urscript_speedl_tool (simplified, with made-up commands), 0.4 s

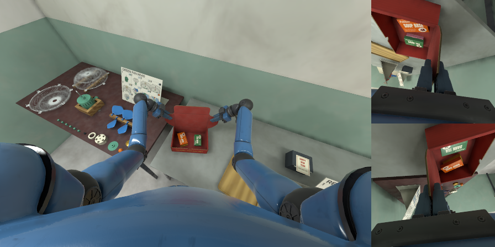R 182 690 471, -68 73 8, -15 -3 -99, 8. L -106 690 493, 68 73 -3, 2 2 100, 11. Base. Camera 889, 0 84 54, 100 0 0

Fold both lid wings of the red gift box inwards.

right: speedl(in_tool([-0.001, 0.000, 0.001, 0.01, 0.01, 0.01]), a=5)
right: rq_move(243)
left: speedl(in_tool([-0.001, -0.002, 0.002, 0.00, -0.01, -0.02]), a=5)
left: rq_move(235)
set_base([0.000, 0.000, 0.000])
